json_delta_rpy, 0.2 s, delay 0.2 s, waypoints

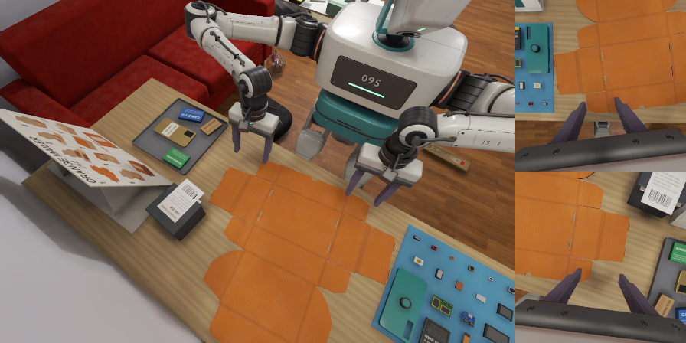R 394 -220 77, 14 1 -99, 12 -99 0, 88. L 365 128 109, 13 3 -99, 12 -99 -1, 67. Base. Camera 741 20 735, -40 -25 -88, -53 85 0

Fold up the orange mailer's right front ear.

{"right": {"position": {"x": 0.0, "y": 0.0, "z": -22.0}, "rotation": {"roll": 0.4, "pitch": -0.6, "yaw": 0.4}, "grip": 0.36}, "left": {"position": {"x": -5.6, "y": -55.3, "z": -54.0}, "rotation": {"roll": -0.9, "pitch": -0.3, "yaw": -0.1}, "grip": 0.00}, "base": {"forward": -0.1, "left": -0.1, "turn_left": 0.0}}
